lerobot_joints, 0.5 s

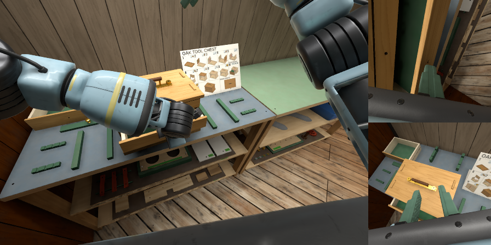R joints 117 12 -48 45 78 -89 -15, 663 -103 531, 46 51 -72, 74 -67 0, 34. L joints 122 3 -117 103 70 -75 29, 482 -3 169, 54 13 -83, -80 -21 -56, 0. Torso joints 491. Base. Head -8 45. Camera 129 -12 577, 70 -10 -71, -14 -99 0
{"right_j1.pos": 117.4, "right_j2.pos": 12.4, "right_j3.pos": -47.5, "right_j4.pos": 45.4, "right_j5.pos": 77.9, "right_j6.pos": -88.8, "right_j7.pos": -14.7, "right_grip.pos": 31, "left_j1.pos": 121.8, "left_j2.pos": 3.0, "left_j3.pos": -117.3, "left_j4.pos": 102.6, "left_j5.pos": 69.7, "left_j6.pos": -74.6, "left_j7.pos": 29.5, "left_grip.pos": 0, "t1.pos": 491.1, "forward.pos": 0.0, "left.pos": 0.0, "turn_left.pos": 0.0, "pan.pos": -8.1, "tilt.pos": 45.0}

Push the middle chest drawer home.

{"right_j1.pos": 117.6, "right_j2.pos": 12.1, "right_j3.pos": -47.5, "right_j4.pos": 44.8, "right_j5.pos": 77.9, "right_j6.pos": -88.7, "right_j7.pos": -15.0, "right_grip.pos": 31, "left_j1.pos": 120.1, "left_j2.pos": 1.5, "left_j3.pos": -121.7, "left_j4.pos": 98.7, "left_j5.pos": 61.2, "left_j6.pos": -74.1, "left_j7.pos": 31.2, "left_grip.pos": 0, "t1.pos": 491.1, "forward.pos": 0.1, "left.pos": 0.1, "turn_left.pos": 0.0, "pan.pos": -8.1, "tilt.pos": 45.0}
